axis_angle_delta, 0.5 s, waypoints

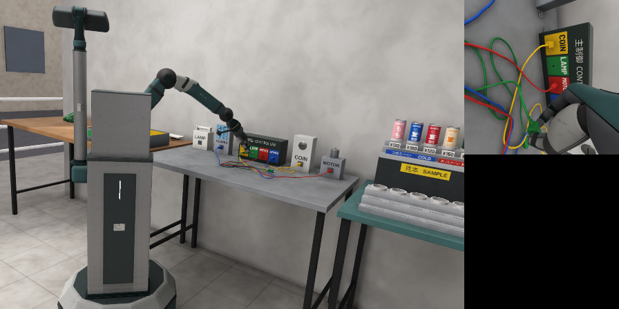R 131 -642 901, -48 -41 -78, 80 -57 -19, 4, tips 14 33 124, 16 60 126, 7 45 62. Base. Camera -1644 -107 1293, 95 -24 -22, -22 -97 9

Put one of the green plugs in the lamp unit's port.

position: 16.1 11.1 0.1; rotation: 0.12 0.36 0.92 33.8; gripper: 0.0; thumb: 0.4 2.9 -1.3; index: 0.6 -2.9 -1.4; middle: 0.0 0.0 0.0
base: 0.0 0.0 0.0
